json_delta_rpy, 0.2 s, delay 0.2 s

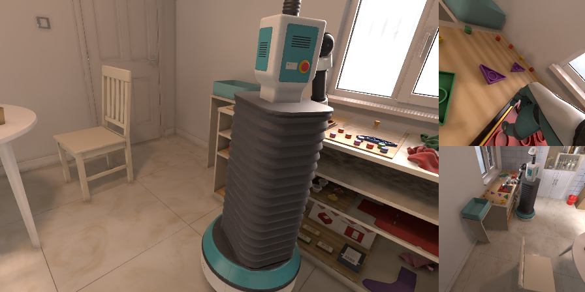R 388 -367 881, 1 -2 -100, 70 -71 2, 22, tips 15 20 124, 15 72 126, 6 43 74, -10 40 66, -21 39 60. Base. Camera -837 589 1215, 85 -35 -40, -35 -93 7

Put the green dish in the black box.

{"arm": {"position": {"x": 17.0, "y": 22.6, "z": 0.3}, "rotation": {"roll": -0.1, "pitch": 0.1, "yaw": 12.7}, "grip": 0.17, "thumb": {"thumb_x": 0.0, "thumb_y": 1.8, "thumb_z": -0.5}, "index": {"index_x": 0.0, "index_y": -2.0, "index_z": -0.5}}}
